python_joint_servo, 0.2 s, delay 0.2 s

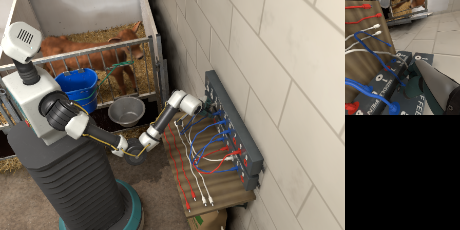R joints 32 32 93 44 -80 -78, 598 -411 208, 54 -41 -73, 42 89 -18, 6, tips 16 33 123, 16 62 125, 7 45 64, -10 42 58, -22 41 52. Torso joints 427. Base. Camera -161 -1123 1350, 40 54 -74, 76 -64 -5
arm.servo_j([0.567, 0.558, 1.628, 0.765, -1.398, -1.361])
arm.gripper.move(0.006)
arm.move_thumb(0.016, 0.033, 0.123)
arm.move_index(0.016, 0.062, 0.125)
arm.move_middle(0.007, 0.045, 0.064)
arm.move_ring(-0.010, 0.042, 0.058)
arm.move_little(-0.022, 0.041, 0.052)
torso.move(0.427)
base.move(0.000, 0.000, 0.000)

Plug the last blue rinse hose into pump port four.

arm.servo_j([0.564, 0.561, 1.630, 0.770, -1.396, -1.365])
arm.gripper.move(0.002)
arm.move_thumb(0.015, 0.036, 0.123)
arm.move_index(0.016, 0.057, 0.124)
arm.move_middle(0.006, 0.043, 0.074)
arm.move_ring(-0.010, 0.040, 0.065)
arm.move_little(-0.021, 0.039, 0.060)
